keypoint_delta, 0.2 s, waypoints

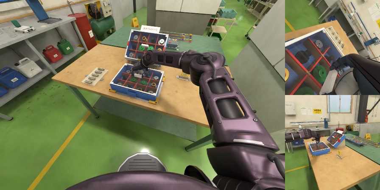R -31 437 513, 6 98 20, -94 -1 33, 55, tips 12 6 104, 20 73 106, 5 74 106, -9 36 47, -18 35 43. Base. Head 0 52. Camera 527, 0 79 61, 100 0 0

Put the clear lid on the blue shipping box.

R500501499486499505514499495t501521498i499490499m500490498r500499500l500500500 B500500500 E500499
